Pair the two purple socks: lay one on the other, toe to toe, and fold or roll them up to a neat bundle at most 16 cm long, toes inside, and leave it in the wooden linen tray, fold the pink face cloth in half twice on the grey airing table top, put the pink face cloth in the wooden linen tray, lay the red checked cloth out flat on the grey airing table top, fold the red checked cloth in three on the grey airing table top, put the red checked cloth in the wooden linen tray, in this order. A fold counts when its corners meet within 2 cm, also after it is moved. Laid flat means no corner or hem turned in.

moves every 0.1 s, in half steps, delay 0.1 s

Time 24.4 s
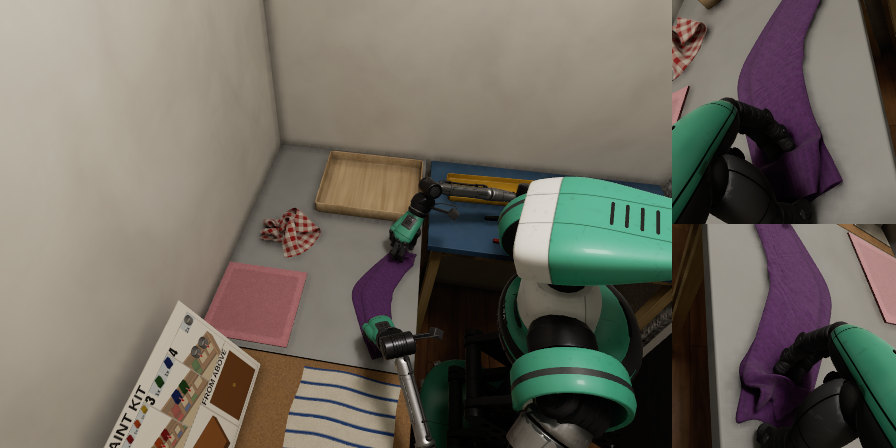C547 R551758468501600500431501428045t515517624i523577625m506577625r490541566l479539560e647725492 L529759389501600500523499403044t515483625i524424625m506424625r490460566l478461559e555732288

R487464487m500501500 L497438490
R476470474 L495422488t500499500
R474480468t500499500i500501500m500502500 L488418475500496500500e479464489
R476488472498500502500m500501500 L481422457500488500500
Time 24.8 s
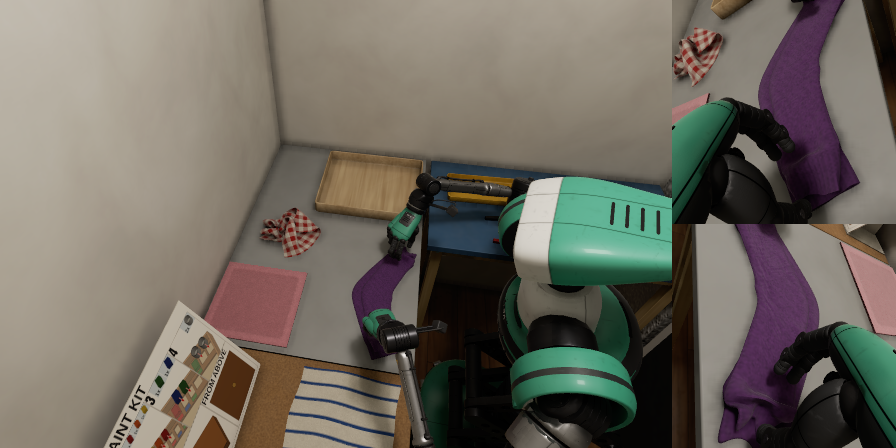C547 R548751464501600500431501428046t515516624i524578625m506577625r490541566l479539560e643723496 L528745387500600500523499403044t515483625i524425625m506424625r490460566l478461559e552728288

R485494481 L474438438500480500500t500496500i500501500m500502500
L467458424500474500500t500492499i500504500m500504500r500500498l501500498
R500498498 L464470416500472500500t500498500i500501500m500501500r500501500l501500500
L462474414500470500500m500501500r500500501
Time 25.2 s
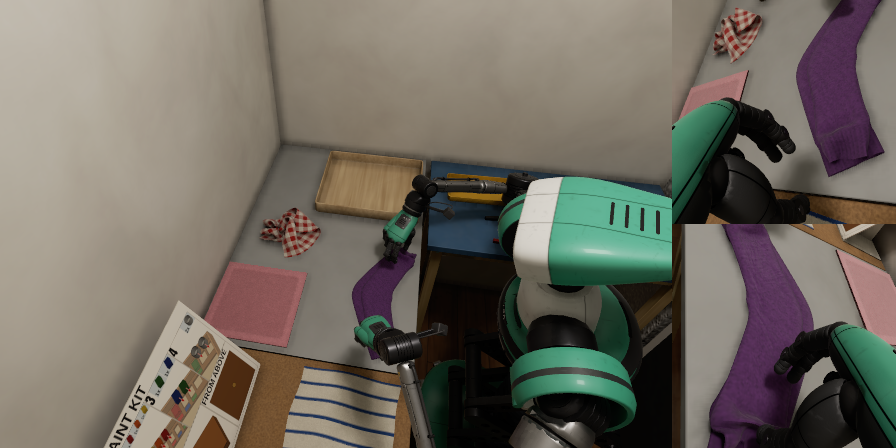C547 R545750460500600499431500428047t515516624i524578625m506578625r490541566l479539560e639720498 L521733373500600500538500408036t515478624i524427625m506426625r490460565l479461558e553720279

L462476418500472500500t499502500i501500500r500500501
L467480426500474500500i500501500
L471482436500476500500t500497500m500501500
L476486448500480500500t500499500m500501500
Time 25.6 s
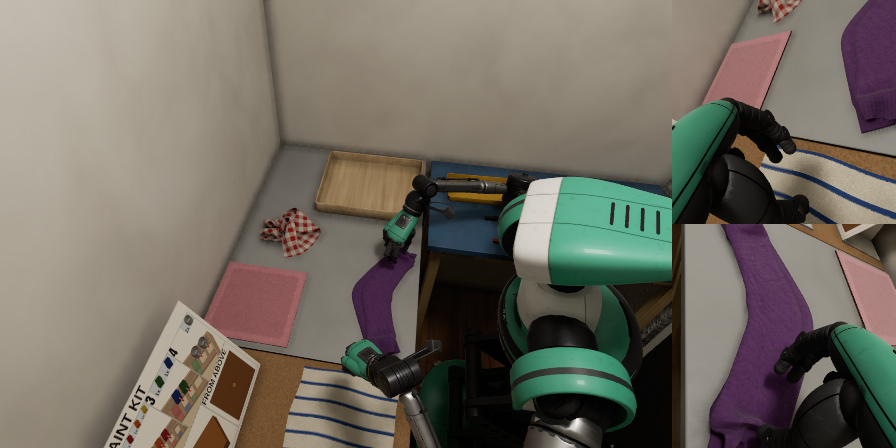C547 R545750460500600499431500428047t515516624i524578625m506578625r490541566l479539560e639720498 L513728356500600500557500418037t515479624i524427625m506426625r490460566l479461559e563711267

L484490467500488500500
L493496486t500501500
hold
hold
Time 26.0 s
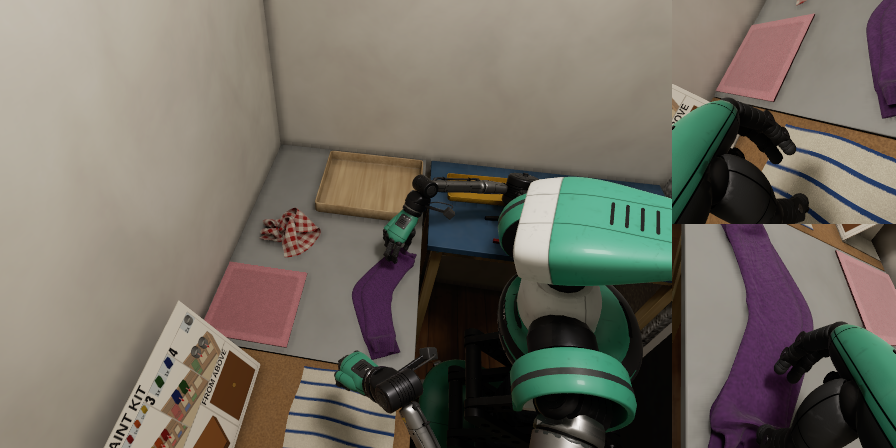C547 R545750460500600499431500428047t515516624i524578625m506578625r490541566l479539560e639720498 L511727350500600500563500422036t515478624i524427625m506427625r490460566l479461559e567706263

R504518498502494500500
R506534496502490500500
R504536498
R502528500500498500500
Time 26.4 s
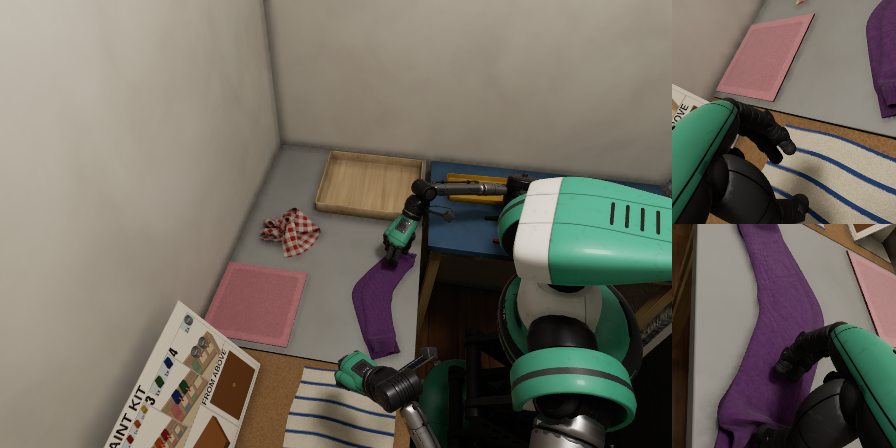C547 R546755460500600500434500425047t515516624i524578625m506578625r490541566l479539560e640721498 L511727350500600500562500422036t515479624i524427625m506427625r490460566l479461559e567707263

R502514500
hold
R500500500
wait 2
R500502500
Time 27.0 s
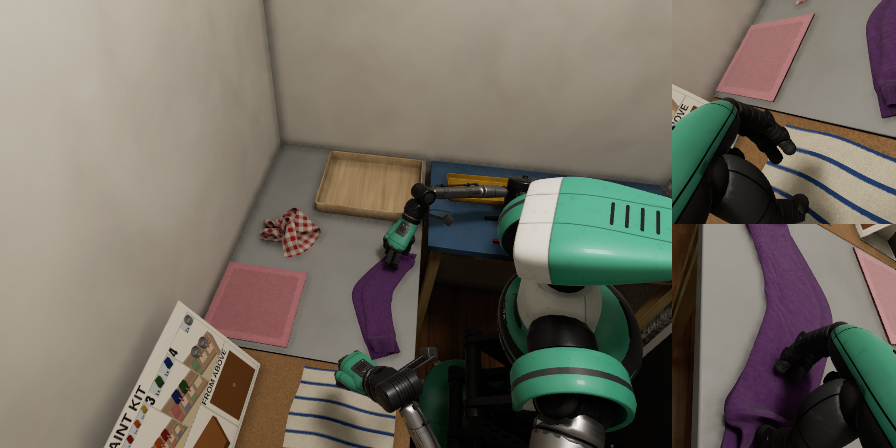C547 R546757460500600500434500425047t515516624i524578625m506578625r490541566l479539560e640722497 L511727350500600500562500422036t515479624i524427625m506427625r490460566l479461559e567707263

R500506500
R500506500
R500506500t500503500i500498500m500497500
R502508500t500505500i500495500m500495500
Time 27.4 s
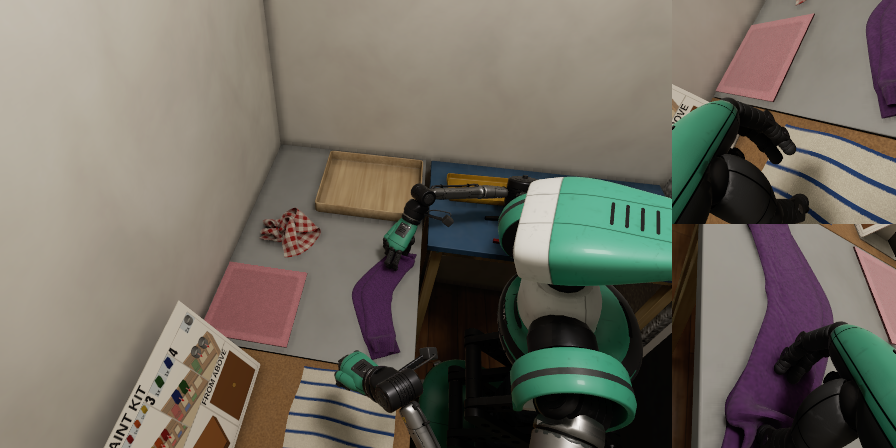C547 R546758460500600500434500425047t515516624i524578625m506578625r490541566l479539560e640722497 L511727350500600500562500422036t515479624i524427625m506427625r490460566l479461559e567707263

Rt500505500
Rt500505500i500496500m500496500 L500500500
R500506502t500504500i500496501m500496501
Rt500504500m500496501
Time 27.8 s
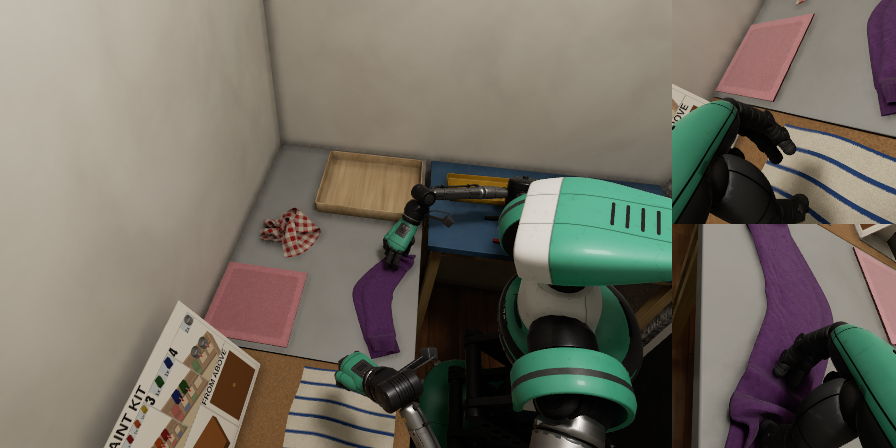C547 R546758460500600500434500425038t515520625i523574625m506573625r490541566l479539560e641722497 L511727349500600500562500422036t515479624i524427625m506427625r490460566l479461559e567707263

Rt500505500i500495500m500496500
Rt500505500i500493500m500495500
Rt500505500i500493500m500495500
Rt500505500i500494500m500495500
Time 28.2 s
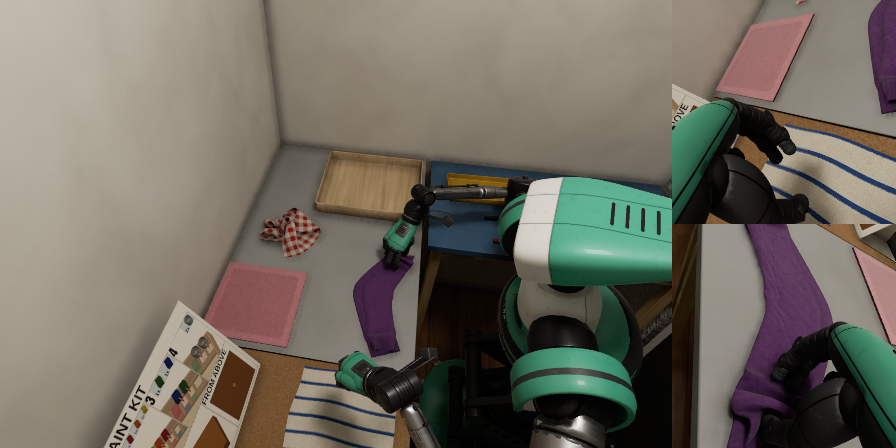C547 R546758460499600500434499425028t515525625i524568626m506568625r490541566l479539560e640722497 L511727350500600500562500422036t515479624i524427625m506427625r490460566l479461559e567706263

Rt500505500i500493500m500495500
Rt500505500i500493500m500495500
Rt500505499i500494499m500495500
Rt500506499i500493499m500495500
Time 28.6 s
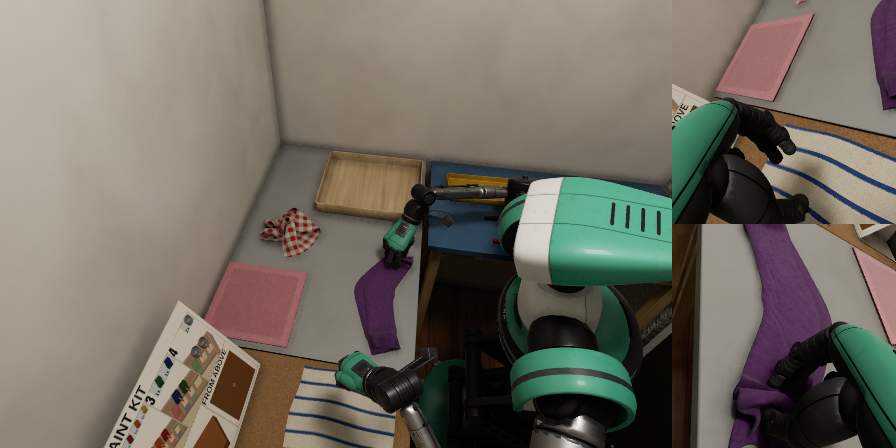C547 R546758460500600500434500425016t515530625i524561626m506562625r490541566l479539560e640722497 L511727349500600500562500422036t515479624i524427625m506427625r490460566l479461559e567706263

R502506502t500505500i500494500m500495500
Rm500496500
Rt500505500i500494500m500495500
R502508502t500507499i500493499m500495500
